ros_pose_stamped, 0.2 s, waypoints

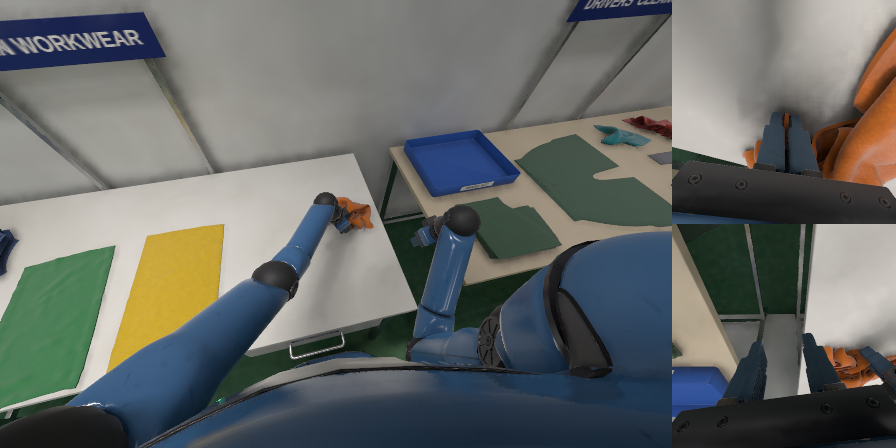R 430 -368 971, 36 -2 -93, -16 98 -8, 41. L 608 -162 838, 14 -35 -93, 94 34 1, 8. Base. Head -12 55. Camera 101 -15 1622, 56 -12 -82, -21 -98 0
right_pose: {position: {x: 0.4298, y: -0.3679, z: 0.9713}, orientation: {x: -0.085, y: 0.980, z: -0.026, w: 0.180}}
right_gripper: {position: 0.0414}
left_pose: {position: {x: 0.6080, y: -0.1621, z: 0.8382}, orientation: {x: 0.565, y: 0.803, z: -0.105, w: 0.159}}
left_gripper: {position: 0.0078}
base: {forward: 0.0000, left: 0.0000, turn_left: 0.000}
head: {pan: -0.211, tilt: 0.961}

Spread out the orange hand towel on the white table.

left_pose: {position: {x: 0.6057, y: -0.1596, z: 0.8479}, orientation: {x: 0.565, y: 0.803, z: -0.105, w: 0.159}}
left_gripper: {position: 0.0080}
base: {forward: 0.0000, left: 0.0001, turn_left: 0.000}
